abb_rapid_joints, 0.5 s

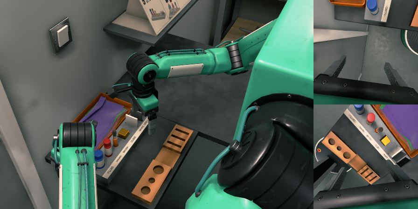R joints 33 26 -54 110 42 -107 3, 471 -105 179, 0 -1 -100, 85 -53 1, 102. L joints 28 34 -47 112 32 -93 -40, 534 178 175, 27 -1 -96, -96 1 -27, 98. Torso joints 846. Base. Camera 102 526 947, 33 -64 -69, -88 -47 2
T_ROB_R: MoveAbsJ [32.8,25.6,-54.0,110.4,42.3,-107.2,2.5], vmax, fine, tool0;
T_ROB_R: g_MoveTo 101.5;
T_ROB_L: MoveAbsJ [28.3,33.8,-47.5,111.5,32.4,-93.0,-39.9], vmax, fine, tool0;
T_ROB_L: g_MoveTo 98.1;
Set_torso [845.5];
Set_base [0.0,0.0,0.0];

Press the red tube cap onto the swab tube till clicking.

T_ROB_R: MoveAbsJ [34.6,33.7,-58.2,116.9,47.9,-104.2,19.2], vmax, fine, tool0;
T_ROB_R: g_MoveTo 109.5;
T_ROB_L: MoveAbsJ [28.4,33.8,-47.4,111.2,32.7,-93.1,-40.1], vmax, fine, tool0;
T_ROB_L: g_MoveTo 110.0;
Set_base [0.0,0.1,0.0];
